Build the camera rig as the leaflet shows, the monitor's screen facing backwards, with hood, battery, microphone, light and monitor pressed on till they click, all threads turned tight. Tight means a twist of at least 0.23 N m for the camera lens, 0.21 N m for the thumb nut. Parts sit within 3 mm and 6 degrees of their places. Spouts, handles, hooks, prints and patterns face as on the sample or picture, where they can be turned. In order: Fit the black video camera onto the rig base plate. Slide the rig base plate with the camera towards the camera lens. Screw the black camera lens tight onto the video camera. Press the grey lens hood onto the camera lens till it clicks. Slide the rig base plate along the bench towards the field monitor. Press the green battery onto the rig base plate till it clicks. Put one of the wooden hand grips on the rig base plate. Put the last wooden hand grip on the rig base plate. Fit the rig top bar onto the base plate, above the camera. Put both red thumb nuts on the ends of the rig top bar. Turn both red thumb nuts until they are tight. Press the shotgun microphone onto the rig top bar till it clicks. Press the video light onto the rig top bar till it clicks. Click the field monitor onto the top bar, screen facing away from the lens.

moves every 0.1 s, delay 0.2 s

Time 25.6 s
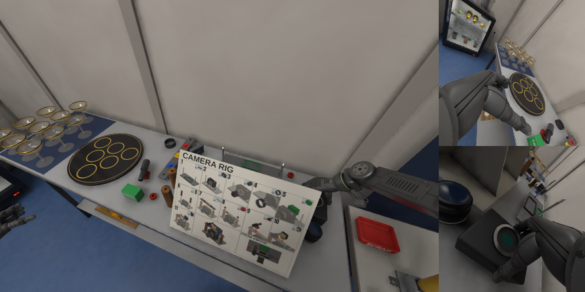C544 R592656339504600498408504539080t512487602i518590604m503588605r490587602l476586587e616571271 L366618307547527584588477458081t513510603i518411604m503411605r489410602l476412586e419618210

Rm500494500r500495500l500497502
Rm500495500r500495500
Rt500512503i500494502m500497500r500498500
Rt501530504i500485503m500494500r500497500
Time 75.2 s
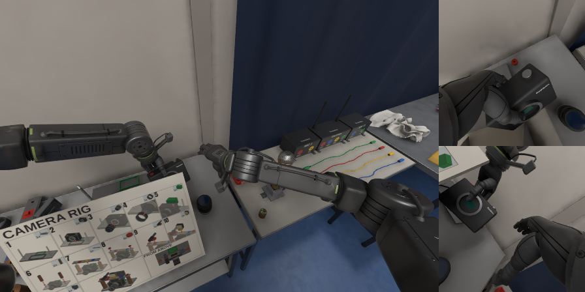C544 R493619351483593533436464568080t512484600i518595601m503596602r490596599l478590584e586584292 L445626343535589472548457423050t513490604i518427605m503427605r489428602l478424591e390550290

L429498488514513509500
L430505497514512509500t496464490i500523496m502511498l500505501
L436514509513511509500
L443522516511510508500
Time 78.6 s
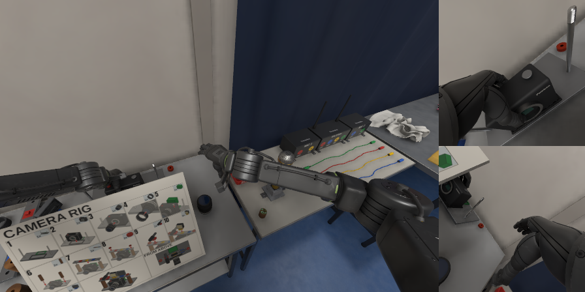C544 R493619351483593533436464568080t512484600i518595601m503596602r490596599l478590584e586584292 L407649347511599494536490407056t513495604i518426605m504426605r490427602l477420590e380560273

Lt500516498i500487499m499486500r500486500l500491495
L501499499500500500500t501515497i500490499l500494497
Lt500506499r500494500
Lt500500501
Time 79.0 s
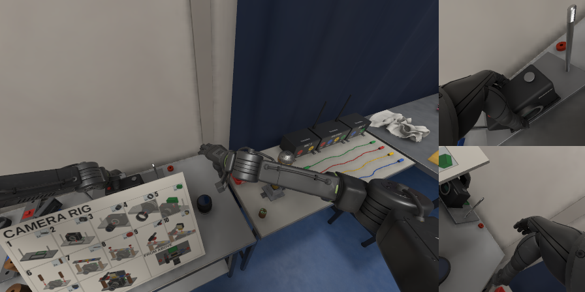C544 R493619351483593533436464568080t512484600i518595601m503596602r490596599l478590584e586584292 L407649346512599493537489408081t512509603i518414605m504414606r490414602l477413586e380560273

hold
hold
Ri501499500r500498500
Rt500502502i501497502m501498502r500481502l500494503 Lt500499500
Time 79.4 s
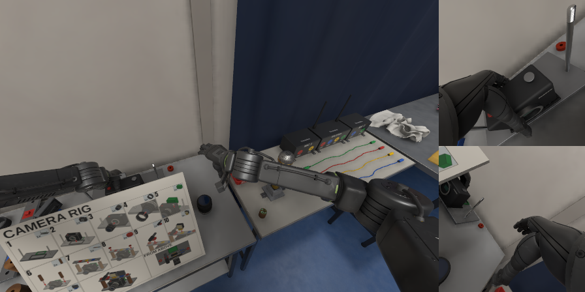C544 R493619351483593533436464568080t512484600i518595601m503596602r490596599l478590584e586584292 L407649346512599493536489407081t513511603i518411604m503411605r490410602l477412585e380560273

Rt500504503i502496503m501496503r501450490l502466504
Rt500505503i502495503m502495503r501444468l504447486
Rm501496502r501461457l504454465
Rl502478464
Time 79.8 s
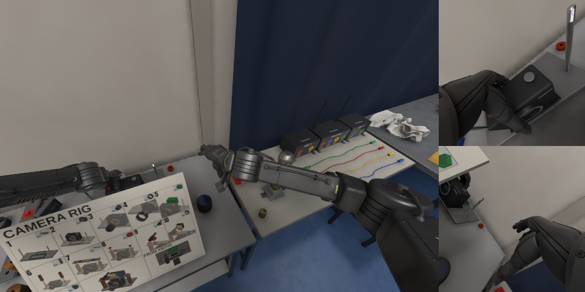C544 R493619351483593533436464568080t512487602i520591603m504592604r490547589l480554589e586584292 L407649346512599493536489407081t513510603i518411604m503411605r490410602l477412585e380560273

Rr501498488l500497479
Rl500500492
Rr501500498l500500496
Rr500500497l501500498
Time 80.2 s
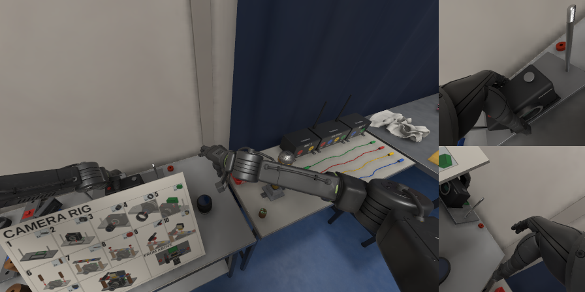C544 R493619351483593533436464568080t512489603i520589604m505590605r491534559l482533552e586584292 L407649346512599493536489407081t513510603i518411604m503411605r490410602l477412585e380560273

hold
hold
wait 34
Re500494503
R500499499e501480508
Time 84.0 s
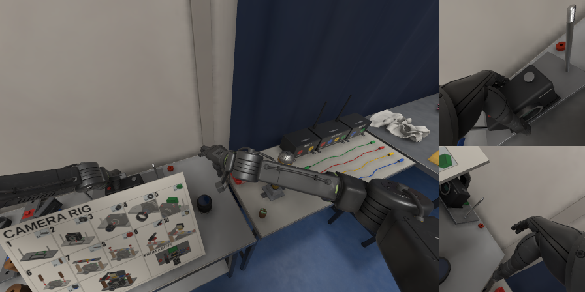C544 R493619351483593533436464568080t512489603i520589604m505590605r491534556l482533550e586584292 L407649346512599493536489407081t513510603i518411604m503411605r490410602l477412585e380560273

Re501466513
Re498456516
Re496452516
R502499499e494452514
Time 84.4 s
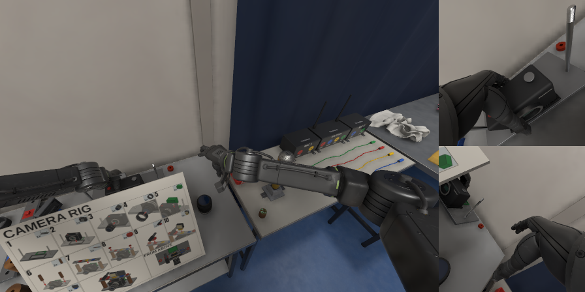C544 R493619351483593534436464567080t512489603i520589604m505590605r491534556l482533550e586576296 L407649346512599493536489407081t513510603i518411604m503411605r489410602l477412585e380560273

Re494463510
hold
R502499499
hold
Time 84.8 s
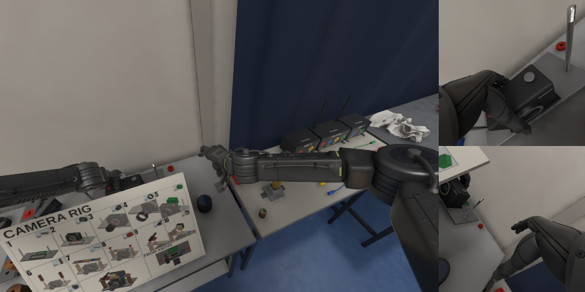C544 R493619351483593534436464567080t512489603i520589604m505590605r491534556l482533550e585564299 L407649346512599493536489407081t513510603i518411604m503411605r490410602l477412585e380560273

hold
hold
hold
hold
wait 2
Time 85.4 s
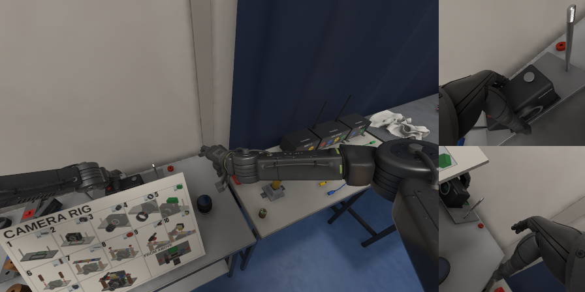C544 R493619351483593533436464568080t512489603i520589604m505590605r491534556l482533550e585563299 L407649346512599493536489407081t513510603i518411604m503411605r490410602l477412585e380560273

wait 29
R505499503497503499500t500510501i500495501m500495500 L501487499
R510498507495507498500t500516501i500490501m500489500 L502475500t500492502i500503501m500502500r500503500l500502501
R515497512491512497500t500515501i500487501m500488500 L506464503499503500500t500486502i500508501m500508500r500508500l500506504
R519497516488515497500t500513500i500489500m500488500 L512461506498507500500t500484501i500512501m500512500r500511500l500509504
R522496519486517496500t500513500i500489500m500488500 L522464512496513500500t500488500i500512500m500512500r500511500
R524496521486519496500t500512500i500490500m500488500 L532469518495517500500t500490500i500511500m500512500r500511500l500509503
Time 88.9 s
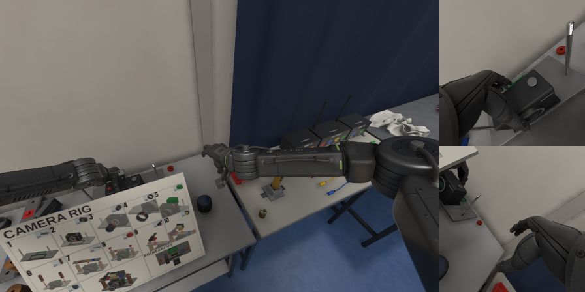C544 R496618353487595529441470575061t512504604i520577606m505579605r491534556l482533550e584560300 L408642347512599493535489407072t513501605i518417606m503416605r490416602l477415588e378558271

R525496521485520495500t500505500i500489500m500488500 L538473523495521500500t500488500i500511500m500512500r500511500l500510501
R525496521485520495500t500503500i500495500m500495500 L541476524494522500500t500493500i500511500m500512500r500512500l500512500
R525496521485520495500t500502500i500495500m500495500 L542476525494523500500t500495500i500507500m500507500r500511500
R525496521485520495500t501505499i500497499m500498499r500500499e483487505 L543476524494523500500t500497500i500505500m500505500r500505500l499501499
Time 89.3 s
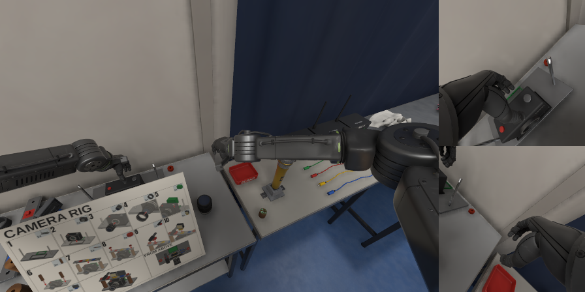C544 R504618360496599514457485589035t512516604i520564606m505564605r491534556l482533550e580554302 L417632353510598486517484403042t513486605i518432606m503431605r490430602l477431593e382555277

R524496521485520496500t501500500i500498500m500498500e480490506 L543476524494523500500t500496499m500501499r500503500l499501500
R525496521486520496500t500504499i499496499m500497499 L543476524494523500500t501484496i500509498m500505499
R523496520486519496500t501511498i499493499m500494499r500500498l500500498 L543477524494523500500t500497500i500503500m500501500l500502500
R522496518487517496500t500499500i500501500m501500500r500500501l500500499 L543476524495523500500t501489497i500507498m500504499
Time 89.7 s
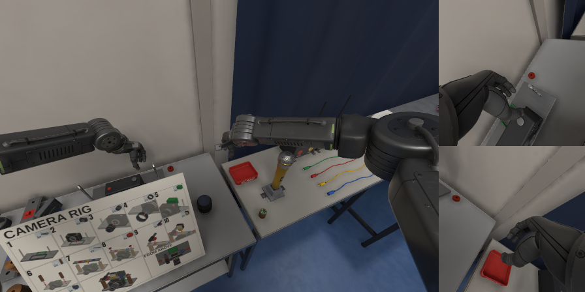C544 R512617367503600496480505598029t513519604i520560605m505561605r492534555l482533550e575550303 L432624361504597475490476403027t513479604i518440605m503438605r490438602l476436592e389552289

R518497514489514496500m500502501r500500501l500500501 L541477522495522500500t499508502i500496501m500500501
R515498510492511497500m500503501l500500501 L537479520495520500500
R510498506495507498500i500501500 L531483516496517500500
L524487512497513500500e527497521
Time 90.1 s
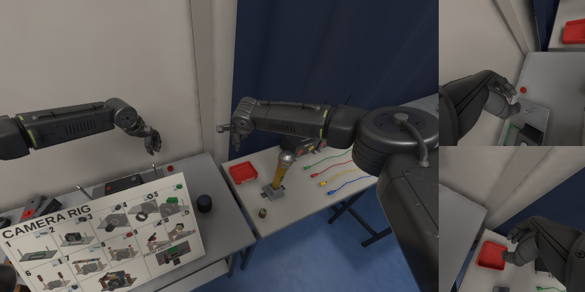C544 R518616372505598483495517598028t513520604i520560605m505560605r492534556l482533550e570550304 L443618368498595470470471409022t513476604i518442605m503440605r490438602l477437592e399551299

L515492507
L508495503
hold
hold
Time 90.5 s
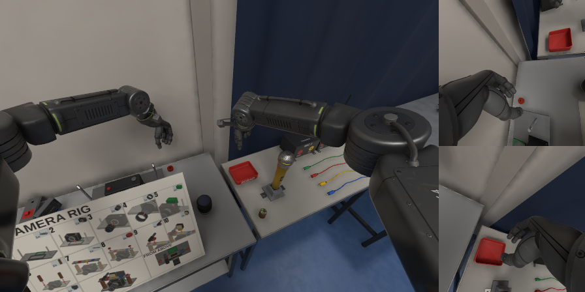C544 R519616373505598479500521598030t513518604i520560605m505560605r492534556l482533550e568551304 L450614372494594467458468415030t512482605i518439606m503440606r490438602l477437592e405550303

hold
hold
L501499498
hold
R501500498
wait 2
B500500504
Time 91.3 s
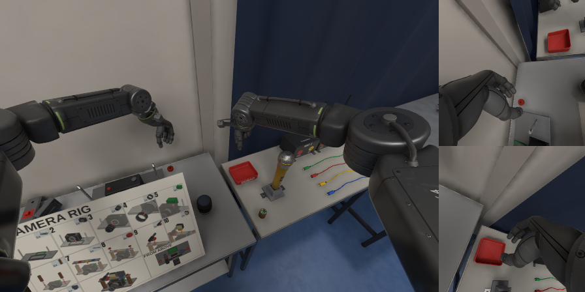C544 R520616373505598479500521598030t513518604i520560605m505560605r492534556l482533550e568551304 L450614372494594467457468416030t512482605i518439606m503440606r490438602l477437592e405550304

B499501514
B499503528
B498505543
B498506555
B497507564
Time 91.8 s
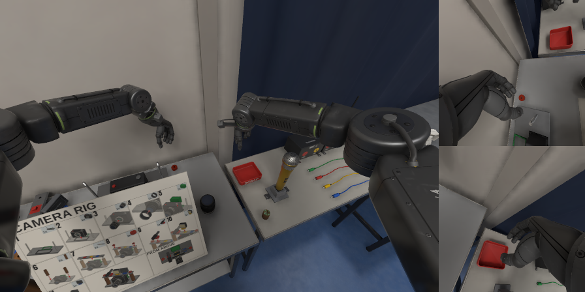C544 R519616373505598479500521598030t513518604i520560605m505560605r492534556l482533550e567551304 L450614372493594467457468416030t512482605i518439606m503440606r490438602l477437592e404550303

B497507570
B496508572
B497508570
B497507566
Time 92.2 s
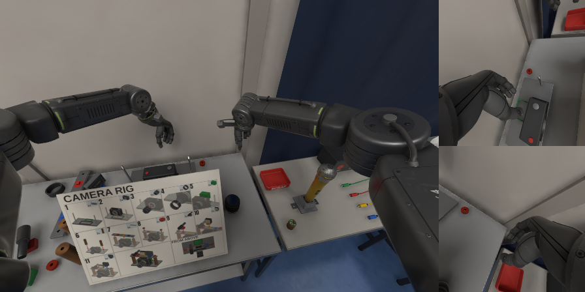C544 R520616373505598479500521598030t513518604i520560605m505560605r492534556l482533550e565551306 L450614372494594467457468416030t512482605i518439606m503440606r490438602l477437592e402550300

B497506558
B498505547
B499503534
B499502520
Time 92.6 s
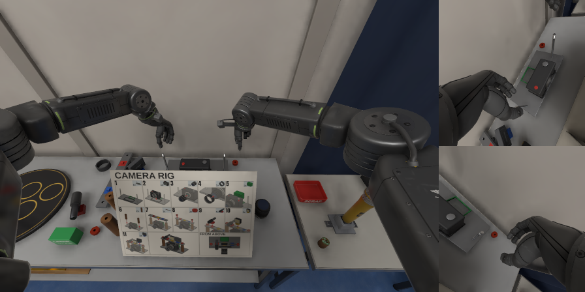C544 R520616373506598479500521598030t513518604i520560605m505560605r492534556l482533550e569551304 L451614372494594467457468416030t512482605i518439606m503440606r490438602l477437592e406550304

hold
hold
hold
hold
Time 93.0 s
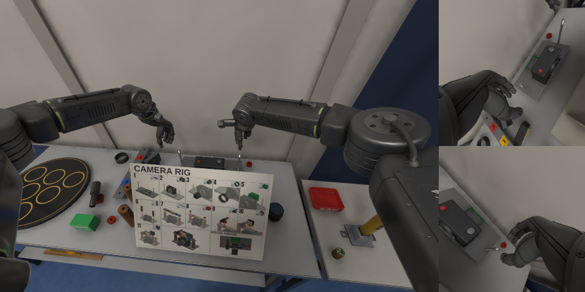C544 R520616373506598479500521598030t513518604i520560605m505560605r492534556l482533550e569551304 L451614372494594467457468416030t512482605i518439606m503440606r490438602l477437592e406550304

hold
R501507498 L506505503
R502514498 L513511507
R503518499 L519518512
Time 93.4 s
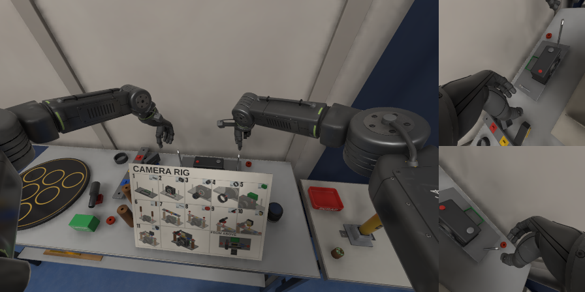C544 R520616373505598479500521598030t513518604i520560605m505560605r492534556l482533550e568551304 L450614372494594467457468416030t512482605i518439606m503440606r490438602l477437592e406550304

R503517499 L521520514
R502512499 L519519513
R501507498 L515515510
L511510505501501500500
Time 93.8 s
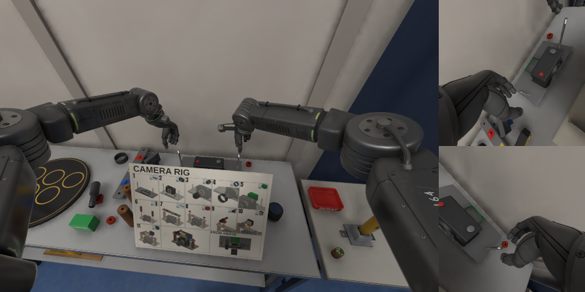C544 R520622373505598479500521598030t513518604i520560605m505560605r492534556l482533550e568554304 L455620376494594467457467416030t512482605i518439606m503440606r490438602l477437592e412554308

L506505502
hold
hold
hold
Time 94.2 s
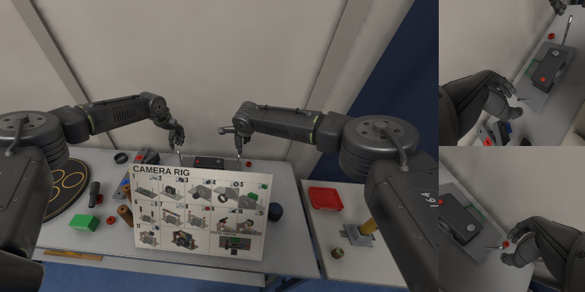C544 R520623373505598479500521598030t513518604i520560605m505560605r492534556l482533550e568555305 L458623379493594467456468416030t512482605i518439606m503440606r490438602l477437592e416556310

L501499499
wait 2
R501507498 L502507498
R501515498 L502515498500499500500
R501522498 L502521498
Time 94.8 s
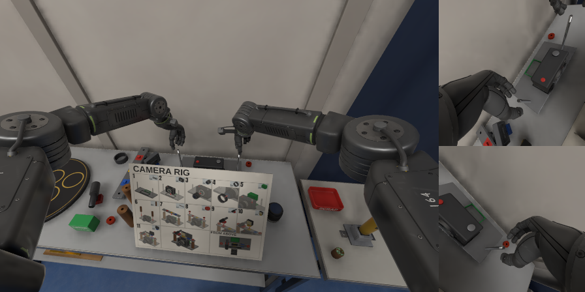C544 R520623373505598479500521598030t513518604i520560605m505560605r492534556l482533550e568555305 L459624379493594467456468416030t512482605i518439606m503440606r490438602l477437592e416556310

R501524499 L501522499
R501522499 L501521498
R501519498 L501518498
R501512498 L501512498
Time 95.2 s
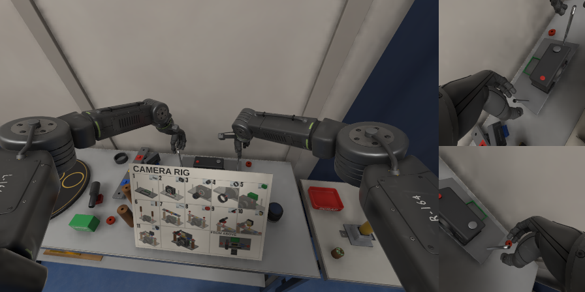C544 R520631373505598479500521598030t513518604i520560605m505560605r492534556l482533550e566560304 L459630379494594467457468416030t512482605i518439606m503440606r490438602l477437592e417560310

hold
hold
Rt500502500i500498500m500497500 Lt501495500i500504500m500504500r500503500l500503500
Rt500504500i500496500m500495500 Lt501493500i500506500m500506500r500506500l500506500
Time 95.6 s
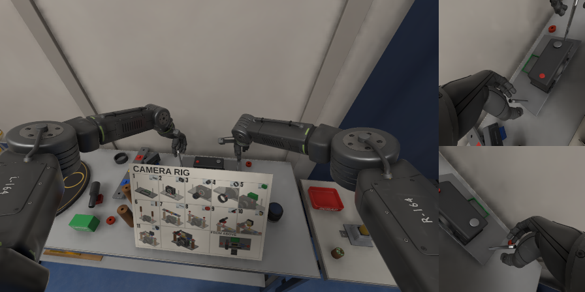C544 R520634373505598479500521598030t513518604i520560605m505560605r492534556l482533550e566562304 L459634379494594467457468416030t512482605i518439606m503440606r490438602l477437592e418562310

Ri500496500m500495500 Li500506500m500506500
Rt500504500i500496500m500495500 Lt500495500i500506500m500506500r500506500l500505500
Ri500496500m500495500 Lt500495500i500506500m500506500r500506500l500505500
Rt500503500i500496500m500495500 Lt500495500i500506500m500506500r500506500l500505500
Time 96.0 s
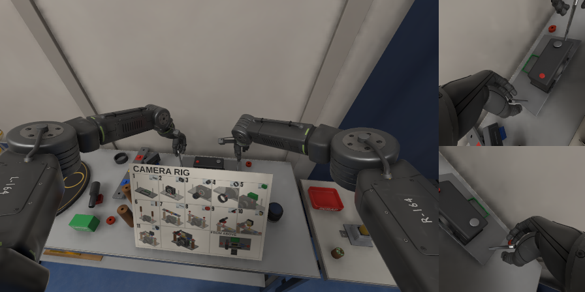C544 R520634373505598479500521598021t513522604i520556605m505555605r492534556l482533550e566562304 L459634379494594467457468416017t513475605i518446606m503446606r490445602l477443592e418562310

Rt499503500i500496500m500495500 Lt500495500i500507500m500506500r500506500l500505500
Rt499503500i500495500m500495500 Lt500495499i500507499m500506499r500506500l500505500
Rt500503500i500495500m500495500 Lt500494499i500507499m500506499r500506500l500505500
Rt500503501i500495500m500495500 Lt500497499i500502499m500502499r500507500l501507500
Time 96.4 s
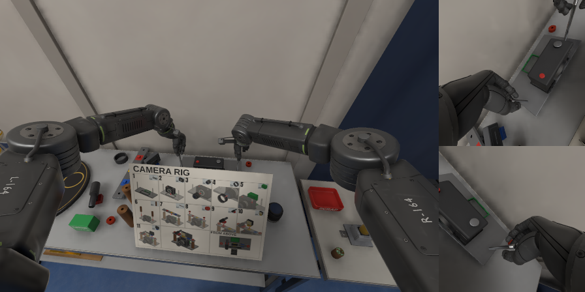C544 R520634373505598479500521598012t512525604i520551605m505549605r492534556l482533550e566562304 L459634379494594467457468416004t513470605i518454606m503453606r490452603l476450592e418562310

Rt500503501i500495500m500494500 Lt500492497i499503498m500503498r500506499l501507500
Rt500504500i500495500m500500499 Lt501488496i499504498m501504498
Rt500506500i500495500 Lt501487495i499505498m501505497
Rt500506500
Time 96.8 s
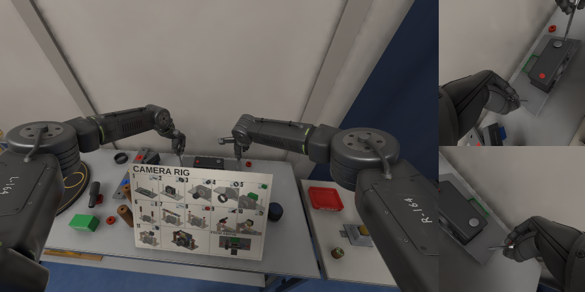C544 R520634373505598479500521598004t513529605i520545606m505545606r492534556l482533550e566562304 L459634379494594467457468416001t513469604i518456605m503453606r490460602l477457592e418562310

Rt500503499m500497499
Rt501508497i499496498m500493498r500500498l500500499 L501499499t500489496m500506497
Rt501513494i498494497m499490496l501500498
Rt502516494r500500497
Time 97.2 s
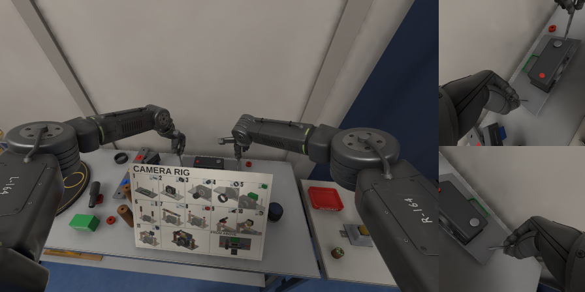C544 R520634373505598479500521598000t513531605i520542605m505546606r492534555l482533550e566562305 L459634379494594467457468416001t514468604i517456605m503453606r490460602l477458592e418562310

Rt501516494i498495498m499489495l501500498 Lt500487495i500506498m501506497
Rt501514495m500493497r500500498l501500498 Lt500486495m501507497
Rt501515494i499495498m500493497r500500498 Lt500489496i500504498m501506497
Rt501516493i499494497m500494496r500500498l500500498 L501499499
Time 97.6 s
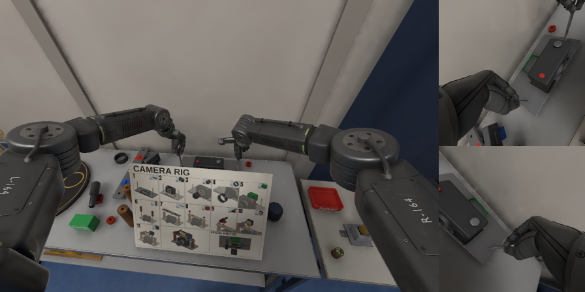C544 R520634373505598479500521598000t513533604i519540604m504541604r492533552l483533547e566562305 L459634379494594468457468416000t513468604i518457605m503453606r490460602l477458592e418562311

Rr500500498l500500498 Li499503499
Ri498495498r500500498 Lt500487495i499504499m501507497
Rt502516493r500500498l500501498 Lt499489496i499503499
R501499500m501496498r500501498
R501500495 L501500499
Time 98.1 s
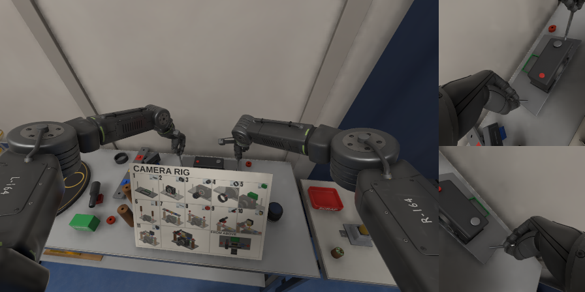C544 R520634373505598479500521598000t512534604i519539604m504539603r492533549l482533544e566562305 L459634379494594468457468415000t513468604i517457605m503453606r490460602l477458592e418562311

R500502490l500501499e503496500 L501501498t499487495i500505498
R499504485r500501499 L502502498t500485495
R498506482 L502503497t500484493i499506497m500508496
R498505480t502512495 L503503496i499505498
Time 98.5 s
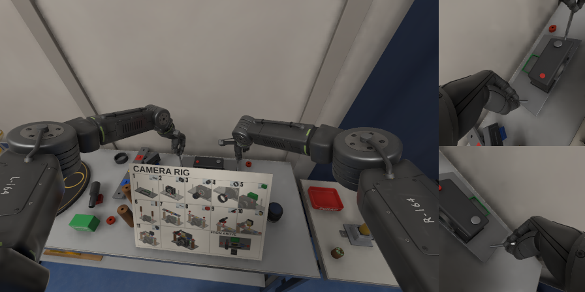C544 R520635371506598480500520598000t513538602i519541605m505540603r492534548l482534543e567561304 L459634379494594468457468415000t513468604i518458604m503453606r490460602l477458592e418562310

R497504479r499501499 L503502495t500483493
R496502480 Lt501484494i500505498m502506498
R496501481r500501499 L503502494
R496499485m500494497
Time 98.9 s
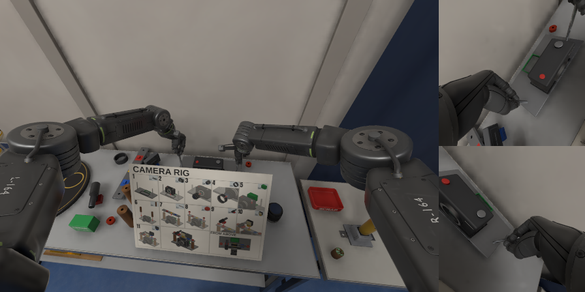C544 R520636365506598480501520598000t513540602i520542605m505541604r491535547l482535543e570560303 L459635379494595468457469415000t513466603i517460603m502451606r490460602l477458592e417562310

Rr500501500
Ri498491496m499494497 Li499506497l500501500
Rt501503499i499495498m499498499r500501499l500501499 Lm500507497r500501500
Rt500497501i500499500m500501501r500500499
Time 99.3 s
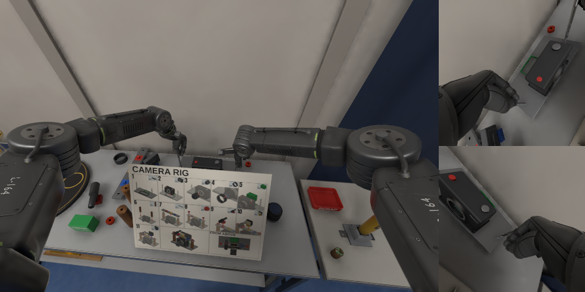C544 R519636363505598480500521598000t513539602i520541605m504540604r492536547l482535543e572559303 L460635378494594468457468416000t511461602i518457604m504453606r490460602l477459592e417562310

Rr500499501l500500501
Rm500501501r500499503l501499503 Li499508497
Rr500499503
Rr500499502
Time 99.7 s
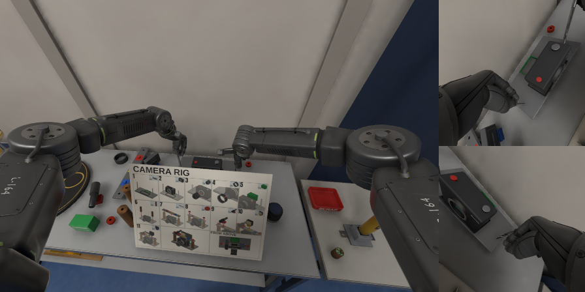C544 R519636363505598479500521598000t513537603i521542606m505541604r492536548l482535543e572559303 L460635378494594467457468416000t511461602i518457604m504454605r490461602l477459592e417562310

Rr500499502l500499501 Lt503492497i499506498
R504495498 Lt503495498i500504498m500503498r500498501l499498500
R511487496 Lt502506500i501495500m499495500r500493501l498494501
R517480496500501503500t499498500i499500500m500502501l500500501 L500499499500501500500t501518502i501484501m499487500r499483501l499481501
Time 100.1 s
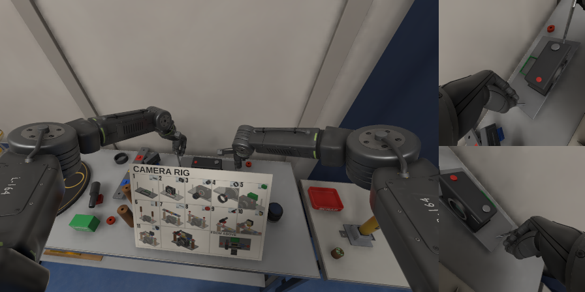C544 R520635362505598479500521598000t513537603i521542606m504541604r492534551l482534546e572559303 L460635378494594467457468416000t511462602i518457605m504455605r490460602l477458592e418562310

R519479497501501507500t499490501i501509502m500511502r500500502 Lt501522502i500480501m500484500r500481500l500479500
R517483500502502513500t499480501i501520501m501521501r500500504l500499503 Lm500487500r501487499
R513492502503502518500t500478501i501522501m501523500l500499503e529504489 Lt500508500i499493499r501490499l501492499
R509498504504503522500i500519499r500499502l501499503e528511488 L501494498
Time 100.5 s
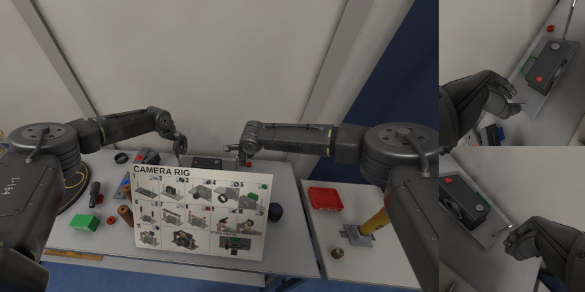C544 R524630362499598480500520598010t512528604i521550607m504551606r492534553l482533547e580556301 L460635378494594467456468416030t512482604i518439606m503440605r489442602l476438592e418562311

R507502506505503524500i499508498r500500501e527516487 L501483498l501498500e500489501
R506503506505503525500t500498500m500502500r500500501e525520486 L500472498
R505504506505503526500e522523486 L500467498501502500500
R505504506505503526500e520523485 L500470498502507500500
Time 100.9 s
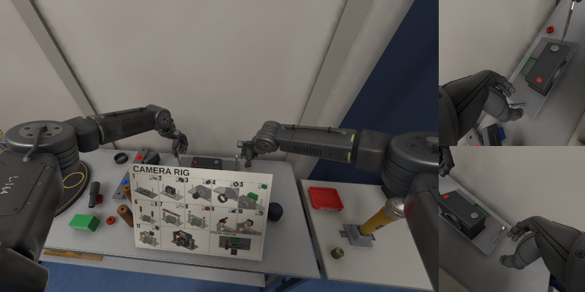C544 R526630364475596485498515599040t512513604i520566606m505566605r492534555l482532550e589560297 L460631378494594467456468416035t512484604i517437605m503437605r490437602l477435592e417559310

R504505506505503526500e515524488 L499480498503513500500
R504506506505504525500 L499489499504519500500
R504506507505504525500 L498496499505522500500
R503506506505504525500 L498498498505524499500
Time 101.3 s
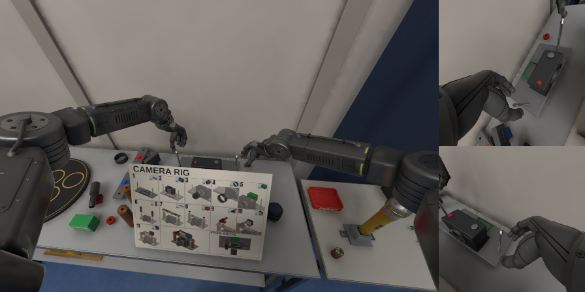C544 R526631367449585491498510600040t512513604i520566605m505566605r492534555l482532550e595567293 L459624378490595471447470421035t512484604i517437605m503437605r490436602l477434592e415556310

R503505507506503525500 L498499498505524499500
R503505506506504525500 L498499498506524499500
R504505506505504524500 L498500498506524499500
R504505505504504521500 L498499498506525499500
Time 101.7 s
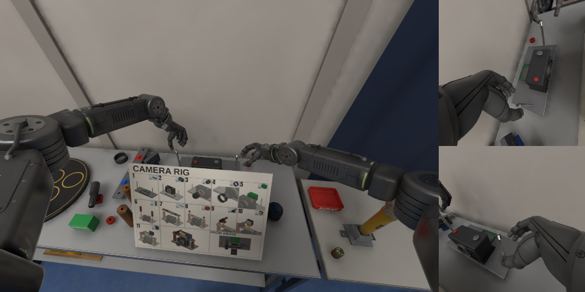C544 R526632370427569497499504600040t512513604i520566605m505566605r492534555l482532550e597578288 L459623378484597480428475436035t512484604i517437605m503437605r490436602l477434592e414558309

R503504504504503517500 L498499498506525499500
R503503502503502512500 L497500497506525500500
L497499498505524500500
R500501499501500504500 L497499498505524500500e505504502
